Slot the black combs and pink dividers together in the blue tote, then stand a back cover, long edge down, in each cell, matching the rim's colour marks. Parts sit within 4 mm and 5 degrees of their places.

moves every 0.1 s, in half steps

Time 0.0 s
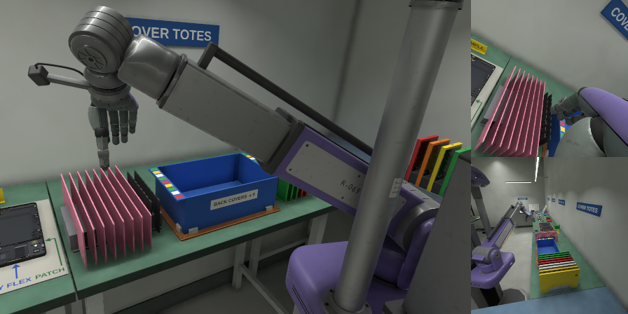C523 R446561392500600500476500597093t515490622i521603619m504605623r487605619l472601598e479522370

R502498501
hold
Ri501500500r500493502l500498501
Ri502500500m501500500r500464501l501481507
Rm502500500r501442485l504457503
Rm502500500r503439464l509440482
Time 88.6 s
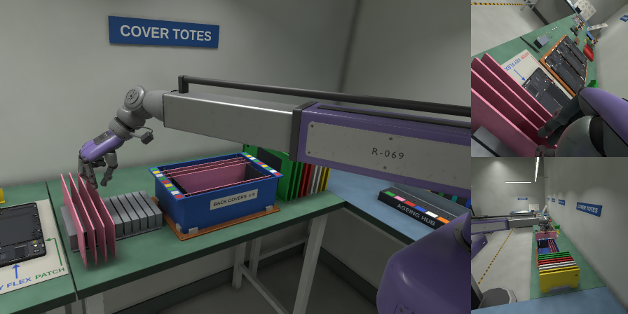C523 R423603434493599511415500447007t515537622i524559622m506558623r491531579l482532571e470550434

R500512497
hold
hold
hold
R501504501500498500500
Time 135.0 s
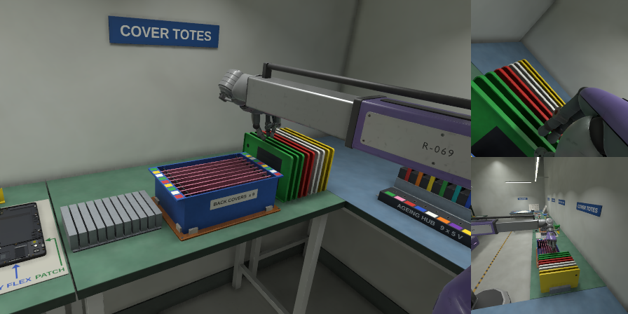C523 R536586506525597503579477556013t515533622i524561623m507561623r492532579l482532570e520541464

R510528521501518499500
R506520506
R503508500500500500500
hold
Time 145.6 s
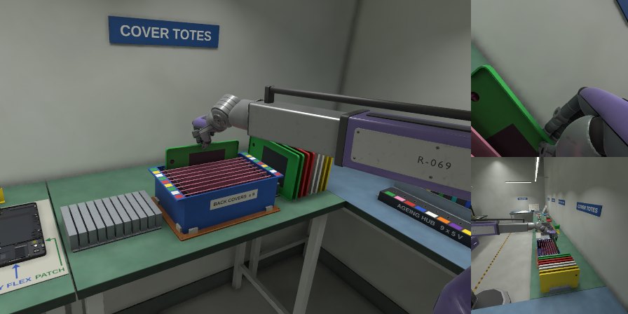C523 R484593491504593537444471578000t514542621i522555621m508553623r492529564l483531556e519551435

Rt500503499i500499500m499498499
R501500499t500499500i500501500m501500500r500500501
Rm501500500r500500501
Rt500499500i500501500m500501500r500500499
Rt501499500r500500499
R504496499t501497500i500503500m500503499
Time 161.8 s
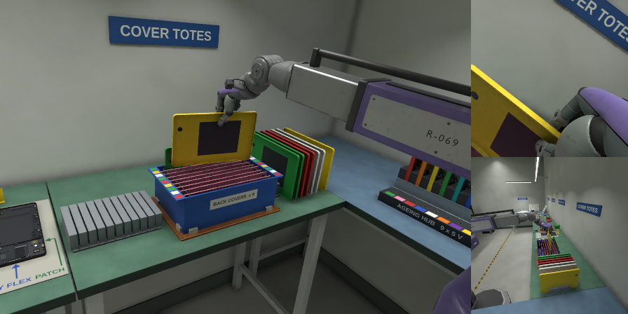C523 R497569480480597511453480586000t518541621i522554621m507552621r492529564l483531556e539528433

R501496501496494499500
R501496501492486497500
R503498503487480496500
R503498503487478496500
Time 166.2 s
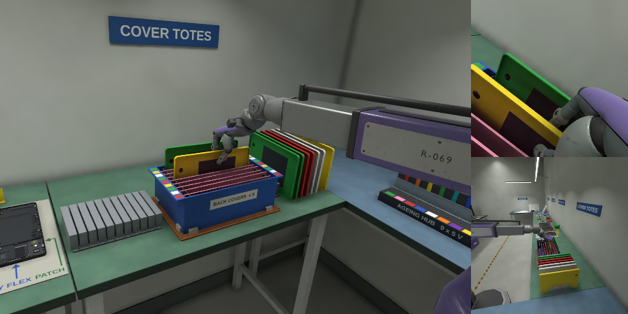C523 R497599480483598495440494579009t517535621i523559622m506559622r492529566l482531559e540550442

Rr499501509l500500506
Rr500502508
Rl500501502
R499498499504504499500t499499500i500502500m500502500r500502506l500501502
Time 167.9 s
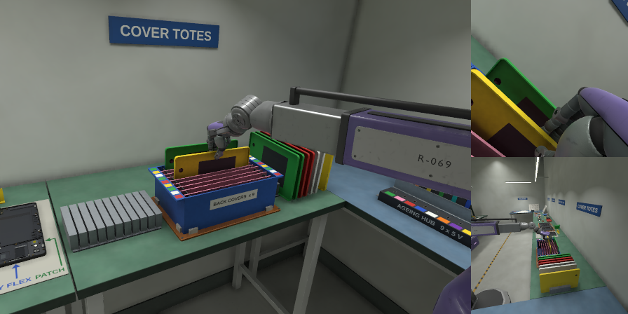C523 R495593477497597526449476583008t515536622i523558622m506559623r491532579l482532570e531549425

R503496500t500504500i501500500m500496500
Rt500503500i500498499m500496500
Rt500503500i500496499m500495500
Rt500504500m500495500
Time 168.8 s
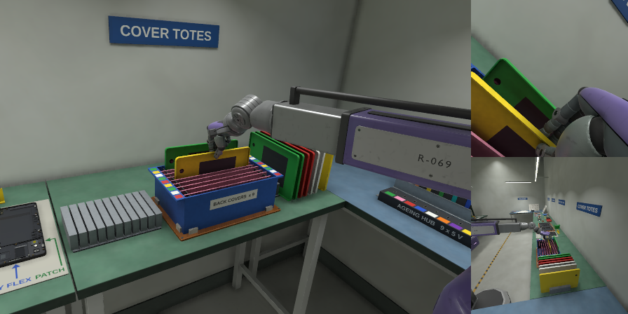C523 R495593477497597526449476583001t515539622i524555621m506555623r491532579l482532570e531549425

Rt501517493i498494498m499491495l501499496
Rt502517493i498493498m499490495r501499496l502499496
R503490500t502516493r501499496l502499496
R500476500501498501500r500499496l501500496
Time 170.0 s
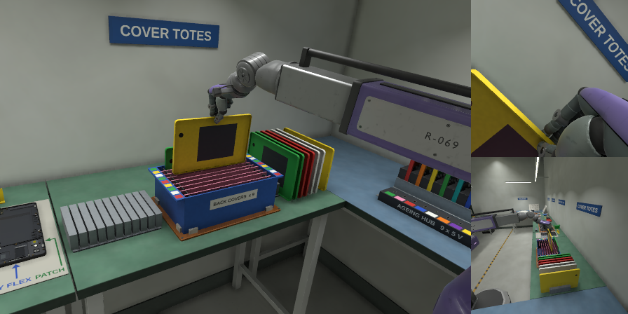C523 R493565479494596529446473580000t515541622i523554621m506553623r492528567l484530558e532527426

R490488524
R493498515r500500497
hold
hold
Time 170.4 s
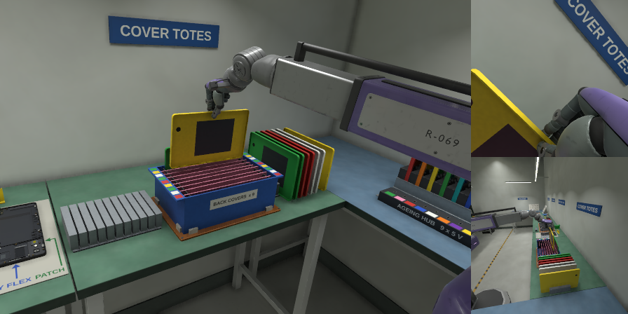C523 R491564482494596529446473580000t515541622i523554621m506553623r492529565l484531557e529525429

hold
R498500507499500499500
R496500515496498499500
R493500521494498497500
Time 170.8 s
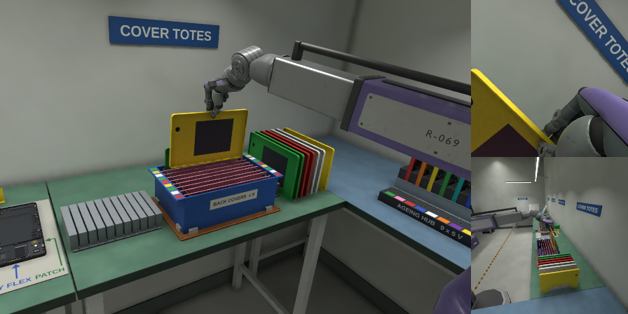C523 R490564484495596527446475580000t515541622i523554621m506553623r492528565l484531557e528525431

R493502521496498496500
R493508518
R496516513499500499500
R500520506497500500500
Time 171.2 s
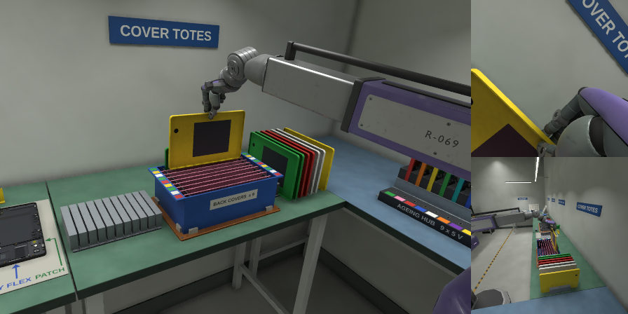C523 R488567487497597525445477580000t515541622i523554621m506553623r492528565l484531557e526526436

R501520501
R501512499
hold
hold
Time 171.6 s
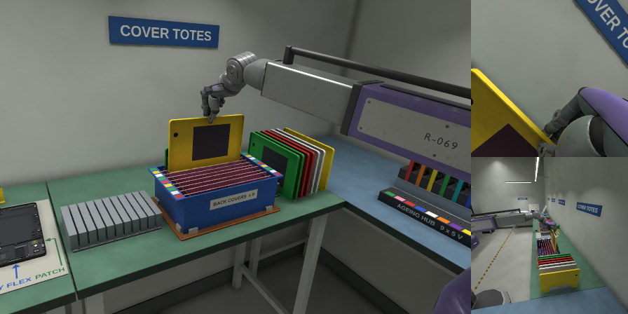C523 R488570487497597524445478580000t515541622i523554621m506553623r492528565l484531557e526528436

Rt501515493i500495498r500500497
hold
R504504499
R503518500
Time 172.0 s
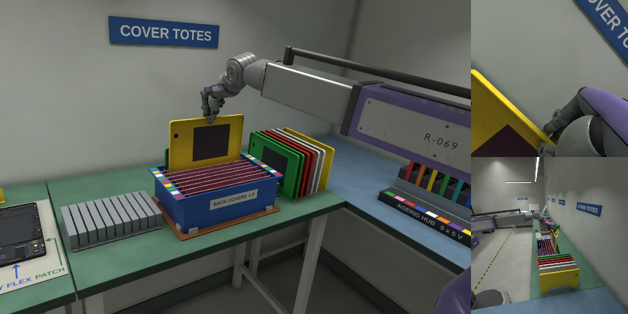C523 R488571487497597524445478580000t515541621i524553621m506553623r492528564l484531556e526529436

R503540500500502497500
R503558500500506497500
R501566499500510500500
R501566499499510501500
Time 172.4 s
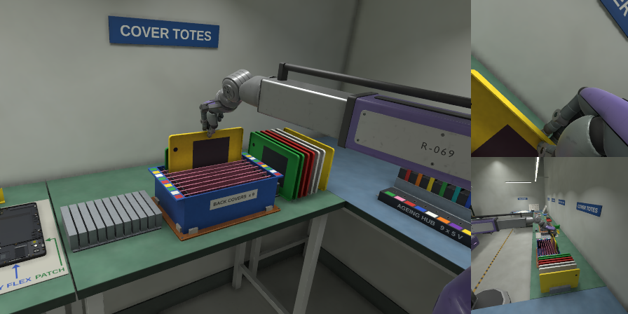C523 R488583487499597524448479583000t515541621i524553621m506553623r492528564l484531556e524538436

R501556499
R503546500500502500500
R504534499
R503522500
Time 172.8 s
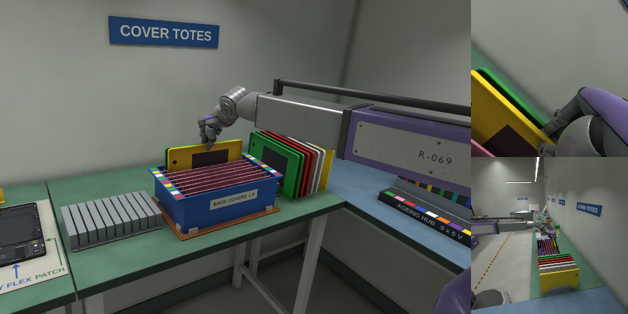C523 R488592488499597524450479584000t515541621i524553621m506553623r492528564l484531556e523547436

R503512497
R501506499
Rt500508497i499498499m499495498r500500499l500500501
R503502500t500499500i500499500m500499500r500500501l500500501
Ri500501500m500501500r499500500l501500500
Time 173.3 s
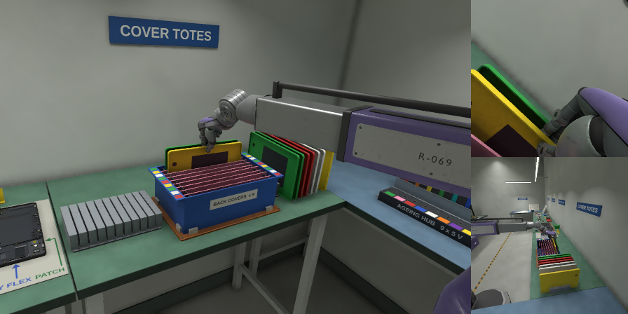C523 R488593487499597524450479584000t515540622i524554621m506554623r492528565l483530557e523548436

Rt500499500r500500499l501500500
R504498499i500501501m500501500r500500499
Rt500499500i500501501m500501500
R504496496t500495499i500505501m500506499r500500501l500500501
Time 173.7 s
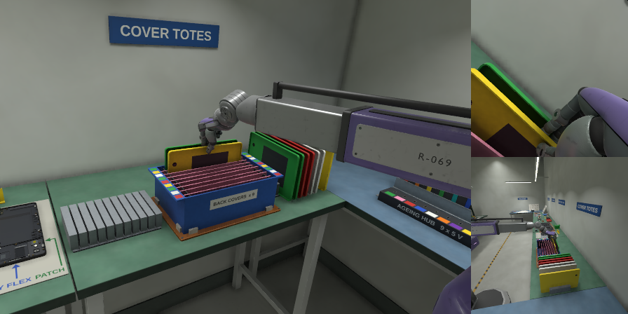C523 R488594487499597524450479584001t515539622i524555621m506555623r493528565l484530556e523549435

R504496496t500494500i500506501m500506499r499501506l500499505
R504496496l499500507
Rt500499500r499500506
Rr500502507l499502509
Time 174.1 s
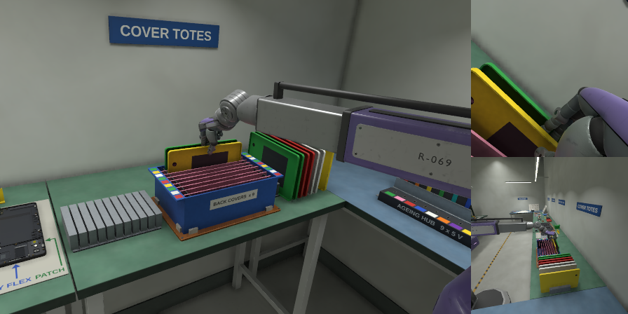C523 R489594487499597524450479584012t515534622i524561623m506561622r492529571l482530562e524548435

Rr500502505l500502507
Rt500500501r500502504
Rl500501502
Rr500500501l500501502
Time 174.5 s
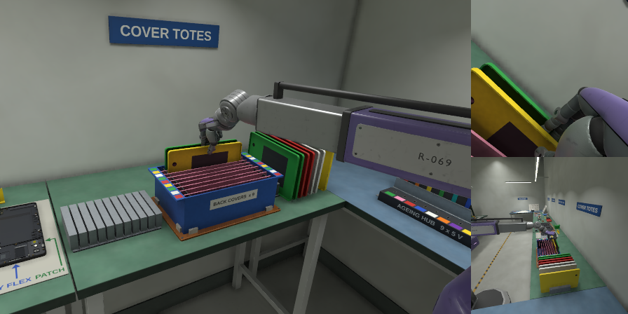C523 R489594487499597524450479584012t515534622i524561623m506561622r492531577l482532569e524548435

hold
R504492499
R506484497t500501500i500499500
R511466497500504500500t500503499
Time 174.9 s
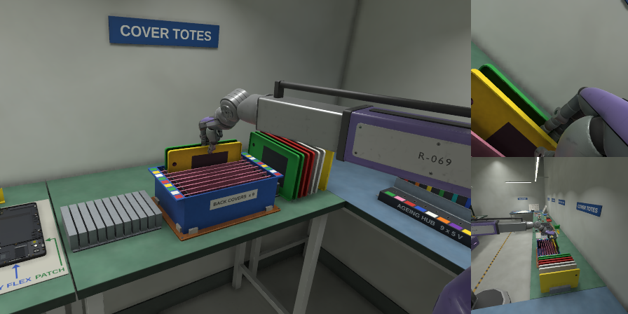C523 R489592487499597524450479584012t515534622i524561623m506561622r492531578l482532570e524547435

R520446503500510500500t500501500m500499501
R542448518497524500500
R573468535496542501500m500499500
R595488549493556501500
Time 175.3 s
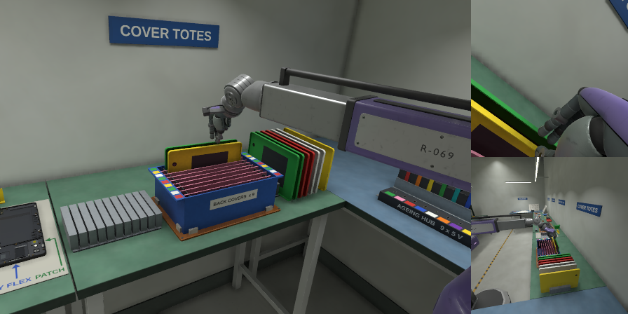C523 R497584490503597522464480591010t515535622i524560622m506560623r492531578l482532570e526540436

R601496552493562501500
R603498554494562500500
R603498554494562500500
R604498555494562500500
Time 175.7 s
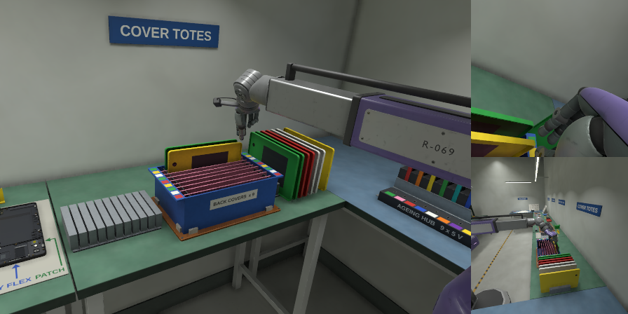C523 R517584500509598515505485599010t515535622i524560622m506560623r492531578l482532570e531538445

R603498554494562500500
R603498554494562500500
R604498555493564501500
R604500555493562501500
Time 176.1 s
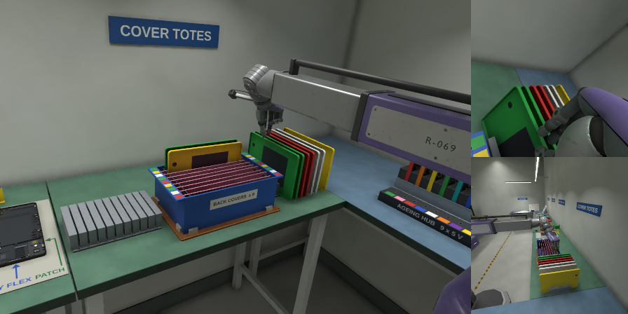C523 R537584511512599506546489588010t515535622i524560622m506560623r492531578l482532570e536537461

R605498554493562498500
R601502552493560498500
R594508548494556500500
R572520536496542501500
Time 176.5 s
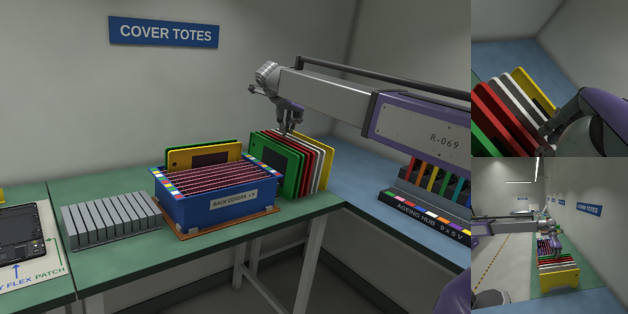C523 R557585521512599496577493563010t515535622i524560622m506560623r492531578l482532570e544536480

R541530519497524500500
R517526506499510499500
R504514501
hold
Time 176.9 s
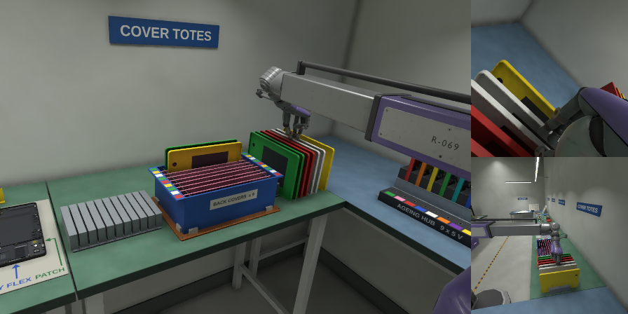C523 R562590523511599493584494554010t515535622i524560622m506560623r492531578l482532570e546540486

R501498499500500500500
hold
R501500499
R503506500
R504512499t500503499i500498499m500498500
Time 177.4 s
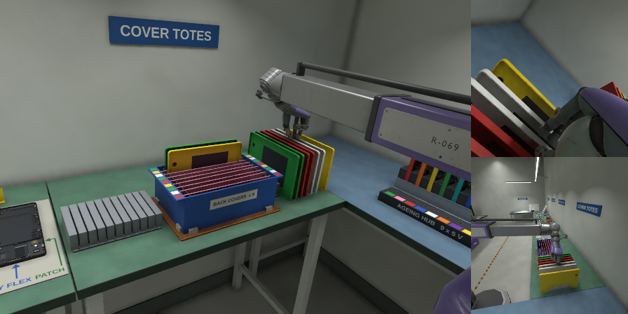C523 R562591524511599493584494554010t515535622i524560622m506560623r492531578l482532570e546541486

R503516497t500506500i500495499m500495500
R499518496t500505500i500498500
Rt500500499i500505501m499500500
Rt501507496i499503500m499498498r500500498l501500500
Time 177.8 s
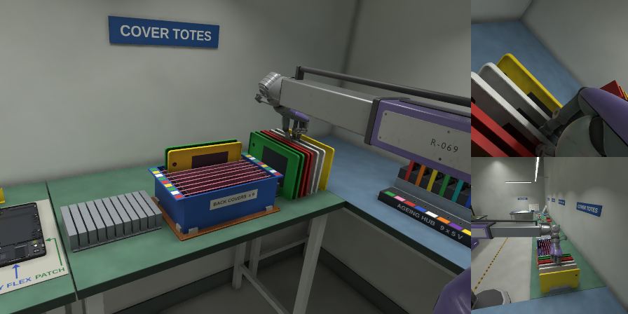C523 R562594523511599493584494554006t515538622i524560622m506558623r492531578l482532570e546544486

Rt502512495i499498500m499495497r500499496l501499496
Rt502515494i499494498m500492496
Rt501512495r500499496l502499496
Ri499496499m500491496r500499496l502500496
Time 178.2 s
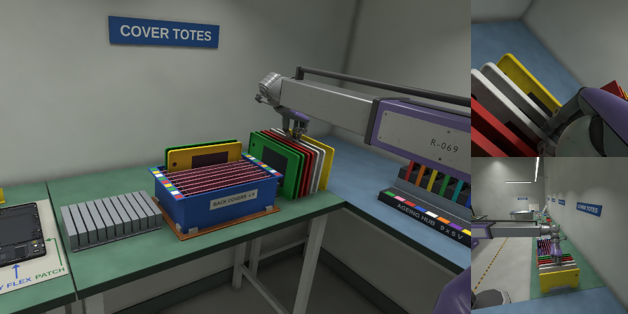C523 R562594523511599493584494554001t516542620i523558622m506557622r492530574l483531565e546544486

Rt501511495r500499496l501500496
Rr500499496l501499496
R500498497r500499496l500499496
Rr500499496l500500496
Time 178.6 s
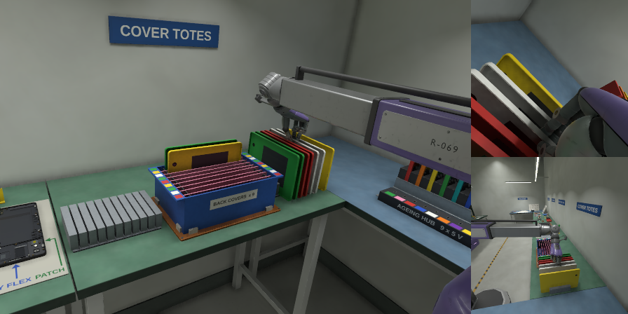C523 R562594523512599493584494554001t516541621i523558622m507557622r492529569l484530560e546544486

R500498497r500499496
Rr500499496l500500498
hold
hold
R499484499503500494500t500512495r500501498
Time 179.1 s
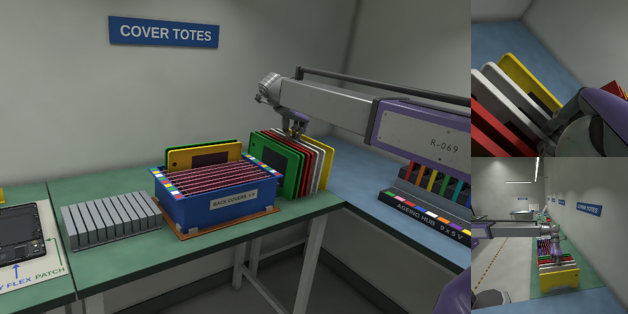C523 R562594523512599493584494554001t516541621i523558622m507557622r492528566l483531557e546544485

R499470499507500487500
R499456496513500479500
R500450497517502475500
R503432500514502480500m499491496r499501498
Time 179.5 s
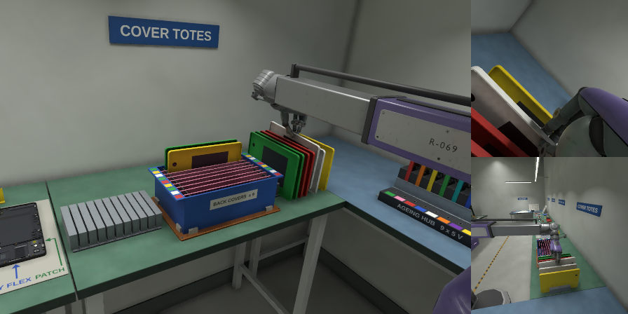C523 R562586523524597501582479553000t515542620i523557622m507556622r492528565l483531557e541542482

R508414503
R511396503
R510388502
R506386500t500509496i500496499
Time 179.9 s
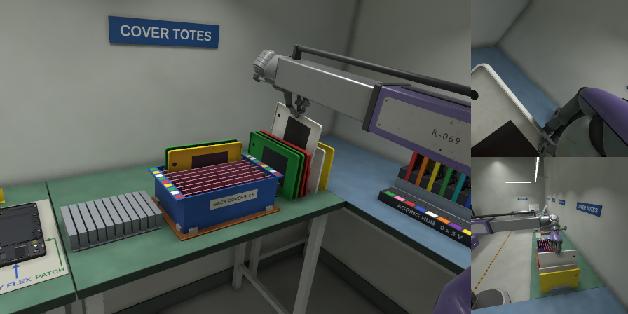C523 R563567524528596504582474552000t515543620i523558622m506555622r492529564l483531557e541527482

R501390499500496500500
R480406486500484500500
R455430468500470500500
R430462454500456500500t500510496i499495498m499492497
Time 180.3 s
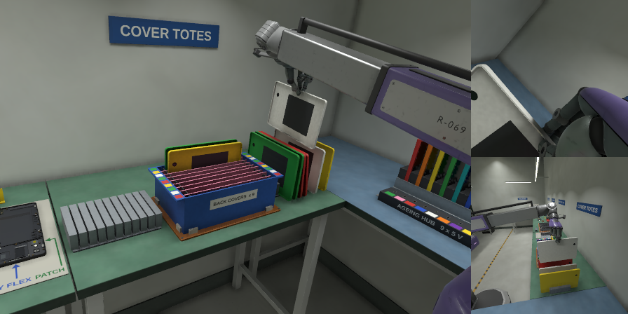C523 R559549521527596506576475560000t515543620i523557622m506555622r492529564l483531557e539511477

R419486445501446499500
R413500442503442500500
R412500441501442501500
R412500441500442503500
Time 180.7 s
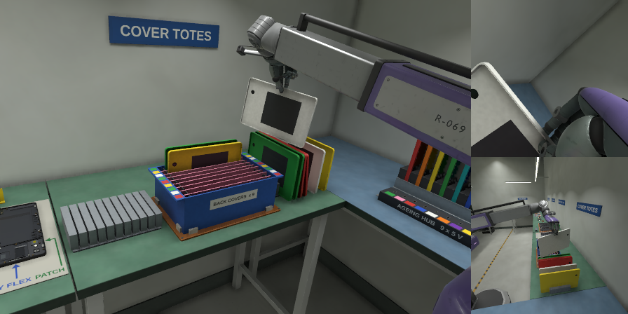C523 R541547511523596517548474584000t515543620i523557621m505555622r492529564l483531557e534510457

R413500442501440501500
R413502442501440501500
R413502442501440501500
R413500442500440503500
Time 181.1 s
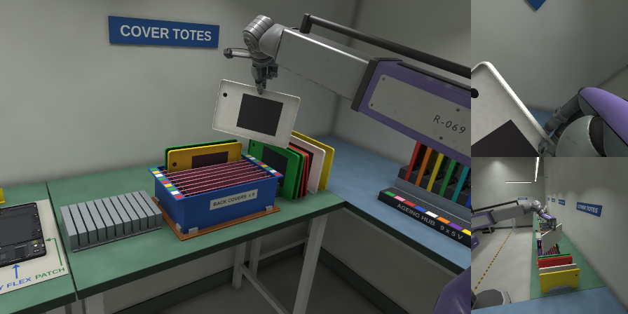C523 R523548500515596525510473596000t515543620i523557621m505555622r492529564l483531557e533511441

R413500442500440503500
R413500442499440501500
R414502444500442503500
R420500449500446503500
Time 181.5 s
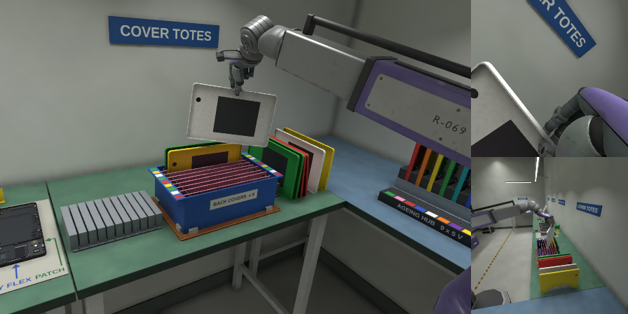C523 R505548488503596529471473592000t515543620i523557621m505555622r492529564l483531557e532512431

R431500455500452503500
R448500467499462501500
R468500478499474501500
R485500490
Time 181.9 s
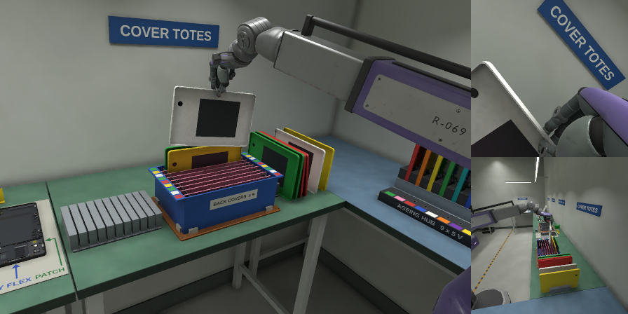C523 R493548481496596529448473581000t515543620i523557621m505555622r492529564l483531557e530512428

hold
R501498499500498503500
hold
hold
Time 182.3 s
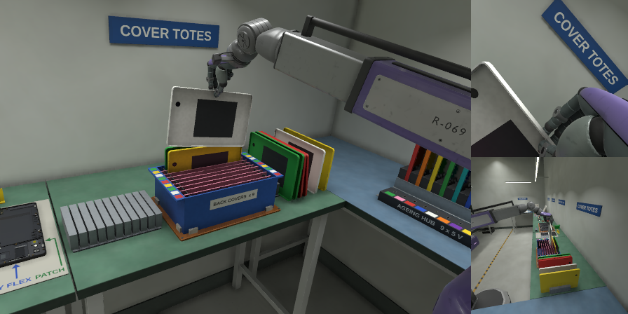C523 R492548481494596529446473580000t515543620i523557621m505555622r492529564l483531557e530512428

hold
Rt499509497m500491496
hold
R506498500
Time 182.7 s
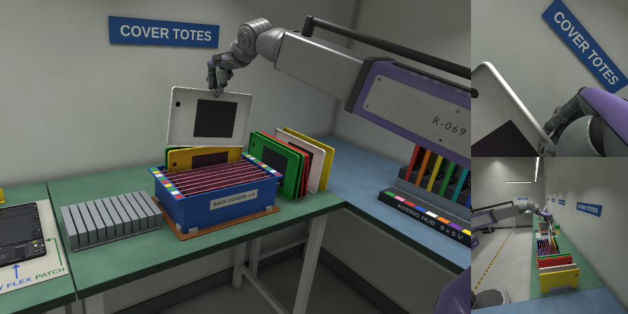C523 R492548481494596529446473580000t515542621i523557621m506554622r492529564l483531557e530512428

hold
hold
hold
R503502500510494493500
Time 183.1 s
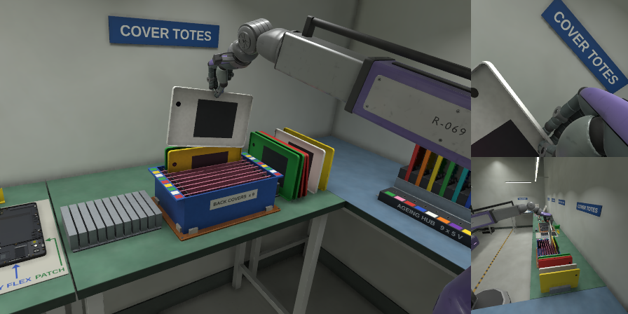C523 R492549481494596529446473580000t515542621i523557621m506554622r492529564l483531557e531512428

R503510500516488487500
R501530501516490487500
R500550503510492493500
R499562504506496497500
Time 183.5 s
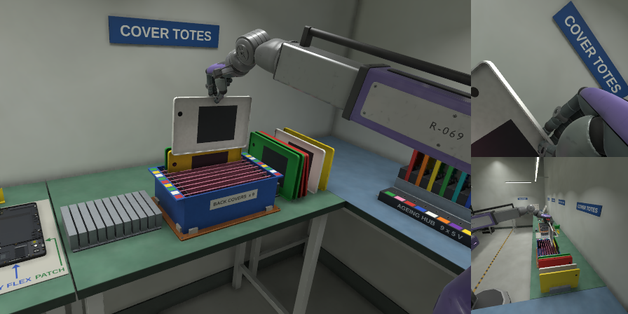C523 R492554482499593537439470573000t515542621i523557621m506554622r492529564l483531557e530519427

R499564504
R500554503
R501542501
R503530500
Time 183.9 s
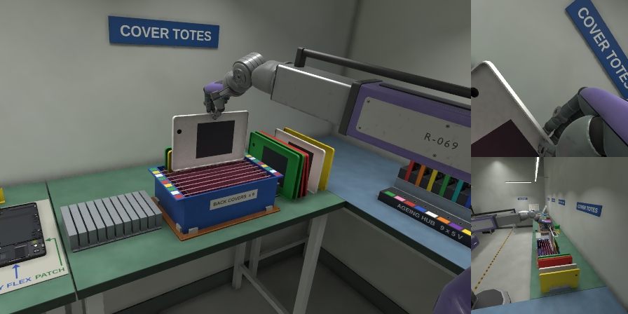C523 R491566482499592538438469573000t515542621i523557621m506554622r492529564l483531557e530529427

R501522499
R501512499
hold
hold
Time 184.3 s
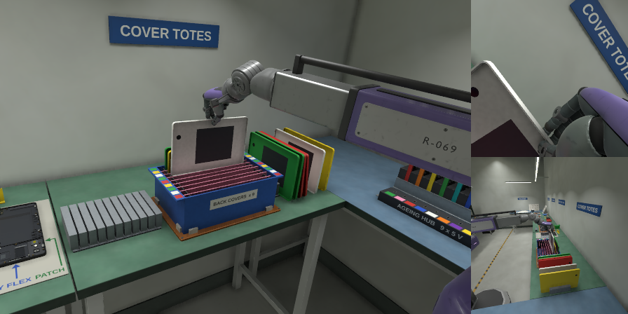C523 R491570482499593538438469573000t515542621i523557621m506554622r492529564l483531557e530532427

R504496499
hold
R504504499
R504518499
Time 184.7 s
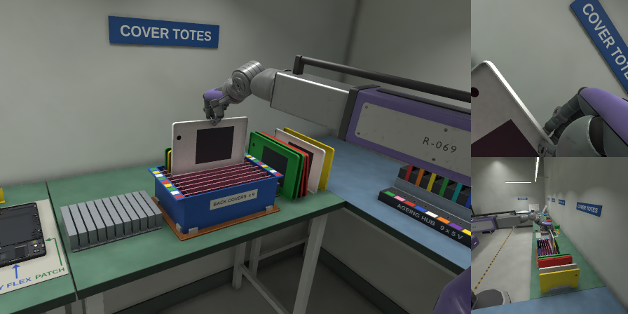C523 R491570482499592538438469573000t515542621i523557621m506554622r492529564l483531557e530532427

R504538499500502500500
R503558500500508500500
R500568500500512500500
R499566499500512500500
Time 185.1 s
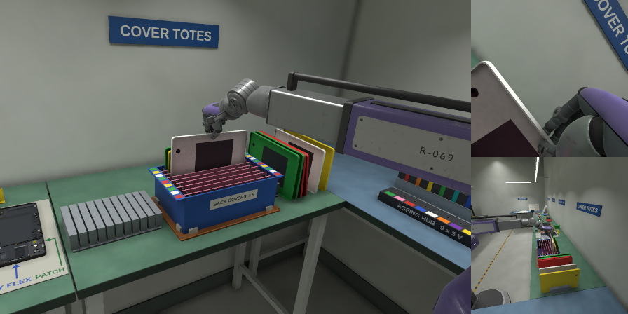C523 R491582482501592538442469576000t515542621i523556621m506554622r492529564l483531557e528541427

R501556499500508500500
R504546499
R504534499
R503522500
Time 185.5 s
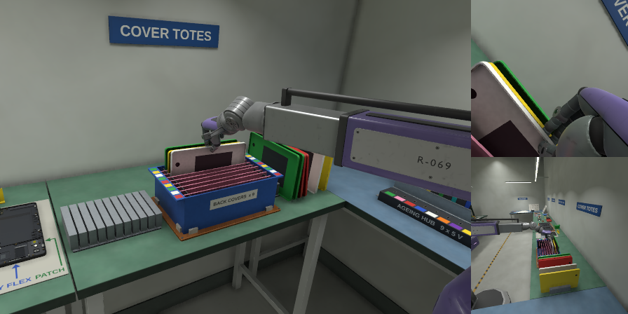C523 R491592482502592538444469577000t514542621i523556621m506554622r492529564l483531557e527550426

R503512500
R503506500
Rt500505499i500498500m500495498r500500499
R503500497t500499500i500499500m500499500r500500501
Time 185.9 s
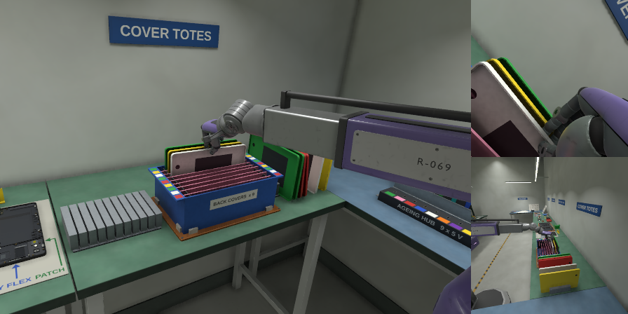C523 R491593482502592538444469577000t514542621i523557622m506555623r492529564l483531557e527552426

Ri500501500m500501500r499500500
Ri500501500r500500499
Rt500499500m500501500r500500499
Ri500502500m500501500
R504496499t500498500i500501500m500502500
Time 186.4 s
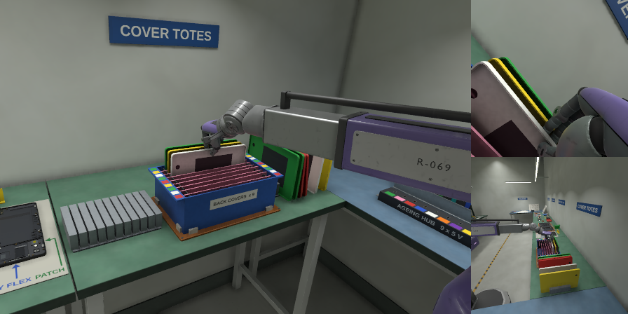C523 R491593482502593538444469577002t514540621i523558622m506557623r492529565l483531557e527552426

Rt500499500i500500499m500501500
Rt500496500i500501500m500503499r500500503l500500504
Rt501496501i500503501m500503500l500501508
Rt501496501i500504502r499501509l500500506
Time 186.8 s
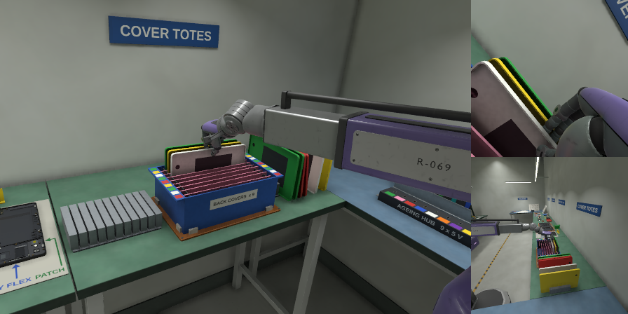C523 R491593482502593538444469577009t515536622i523561622m506560623r492529568l482531561e527552426

Rl500501509
Rt500498500i501500500m500501500r499502506
R503494497r500501503l500501505
R504480496i500499500r500501502
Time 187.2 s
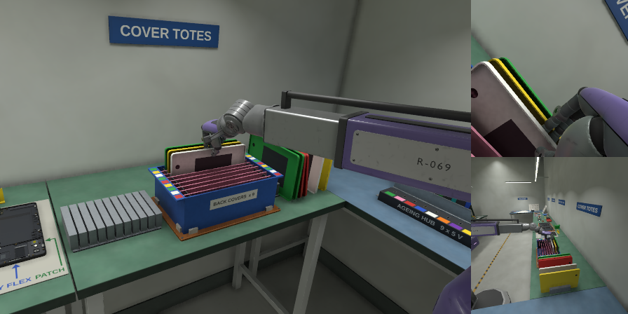C523 R492593482502593538444469577012t515534622i524561622m506561623r491531577l482531568e527552426

R509466497500502500500t500498500i500501500m500502500r500501501l500501502
R520454506499514501500l500501502
R534452517500528503500
R549464528499544504500
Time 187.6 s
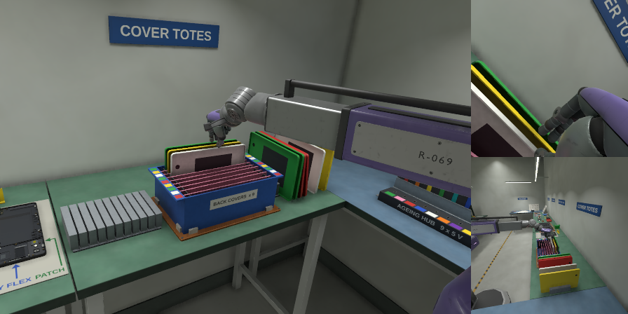C523 R496584484505593537455469584015t515533622i524562623m506563623r491532578l482532570e527545426

R559484535499554504500
R565496538497560506500
R566498539499562504500
R566498539499562504500
